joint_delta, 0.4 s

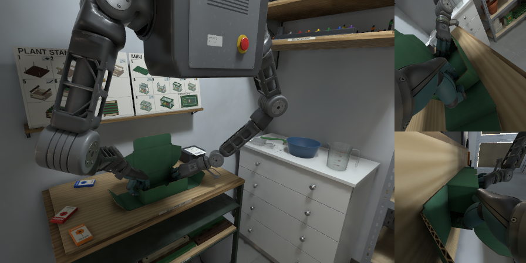R joints -8 37 -59 82 28 21 -73, 303 -112 920, 82 12 -56, -9 99 9, 0, tips 14 42 123, 21 53 126, 6 53 125, -12 53 122. L joints -12 25 -33 91 53 -51 -81, 273 100 917, 8 0 -100, 2 100 0, 0, tips 19 -37 106, 20 -51 108, 7 -45 63, -10 -43 56. Torso joints 697. Base. Camera -505 443 1446, 73 -62 -29, -64 -77 2

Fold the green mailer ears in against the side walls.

R481480516471485540463500t506533481i498478489m499488494r501495498 L498503500510495495510500t501481488i504519484m500500500r500500500 T499 B500500500
